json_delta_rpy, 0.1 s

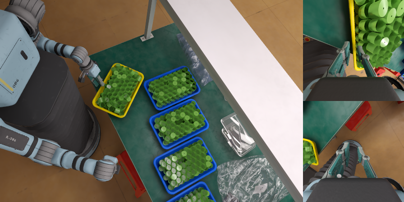R 466 -181 147, 0 18 -98, 4 -98 -18, 23. L 254 215 63, 35 -6 -94, 92 -17 35, 21. Camera 547 -257 1219, 1 37 -93, 95 27 11

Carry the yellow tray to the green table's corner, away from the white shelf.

{"right": {"position": {"x": 0.1, "y": 12.5, "z": 4.8}, "rotation": {"roll": 4.0, "pitch": 0.8, "yaw": 1.0}, "grip": 0.13}, "left": {"position": {"x": -2.6, "y": 14.9, "z": 1.2}, "rotation": {"roll": -0.2, "pitch": 0.8, "yaw": -5.3}}}
